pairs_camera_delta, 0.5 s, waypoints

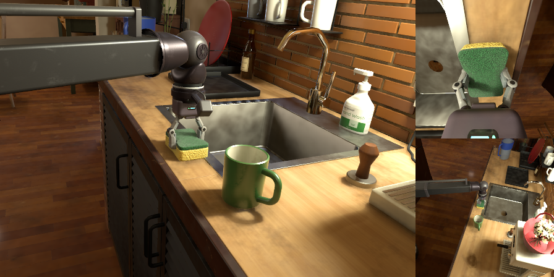R -45 11 734, -5 95 32, -90 10 -43, 51. Camera 318, 8 -92 -39

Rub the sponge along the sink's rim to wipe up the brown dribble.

position x=-1 y=+2 z=+1 rotation rx=+0.0 ry=-0.2 rz=+0.2 grip=-2
